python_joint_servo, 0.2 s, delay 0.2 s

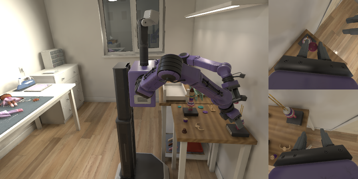R joints 153 46 9 115 97 24 19, 560 -296 965, 54 18 -82, 32 -95 0, 48. L joints 104 5 75 62 96 59 -22, 631 -115 1014, 29 -48 -83, -86 -51 0, 33. Torso joints 732. Base. Camera 134 -1096 1482, -14 92 -37, 99 13 -5
right.servo_j([2.671, 0.802, 0.157, 2.006, 1.696, 0.428, 0.328])
right.gripper.move(0.048)
left.servo_j([1.807, 0.083, 1.314, 1.081, 1.672, 1.033, -0.386])
left.gripper.move(0.033)
torso.move(0.732)
base.move(0.000, 0.000, 0.000)

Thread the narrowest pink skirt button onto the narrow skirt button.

right.servo_j([2.671, 0.803, 0.157, 2.006, 1.696, 0.428, 0.327])
left.servo_j([1.742, -0.062, 1.337, 0.775, 1.713, 1.106, -0.570])
left.gripper.move(0.023)
